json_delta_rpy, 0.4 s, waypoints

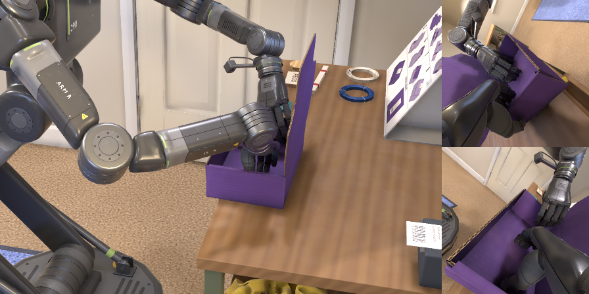R 500 -60 777, 1 1 -100, -3 100 1, 79, tips 14 -1 124, 21 94 126, 4 92 125, -12 95 121, -28 96 107. L 532 110 804, 39 -7 -92, 4 100 -5, 36, tips 15 -23 125, 21 -77 126, 4 -72 126, -13 -72 122, -28 -75 109. Base. Camera 706 -1428 1662, -17 85 -50, 98 21 2

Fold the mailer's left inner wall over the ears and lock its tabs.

{"right": {"position": {"x": -2.2, "y": -2.6, "z": -10.3}, "rotation": {"roll": 0.7, "pitch": 0.5, "yaw": 0.1}, "grip": 0.81, "thumb": {"thumb_x": 1.1, "thumb_y": 1.7, "thumb_z": 0.5}, "index": {"index_x": 0.0, "index_y": 0.2, "index_z": 0.0}, "middle": {"middle_x": 0.1, "middle_y": 1.2, "middle_z": 0.3}, "little": {"little_x": 0.7, "little_y": 1.0, "little_z": -0.2}}, "left": {"position": {"x": 1.2, "y": 5.7, "z": -17.0}, "rotation": {"roll": 6.2, "pitch": 10.2, "yaw": 2.3}, "grip": 0.30, "thumb": {"thumb_x": 0.1, "thumb_y": -7.7, "thumb_z": -0.5}, "index": {"index_x": 0.1, "index_y": 0.0, "index_z": -0.4}, "middle": {"middle_x": 0.0, "middle_y": 0.8, "middle_z": 0.0}, "ring": {"ring_x": 0.5, "ring_y": 5.3, "ring_z": 0.0}, "little": {"little_x": 0.5, "little_y": 7.9, "little_z": 0.0}}, "base": {"forward": -0.1, "left": -0.1, "turn_left": 0.0}}
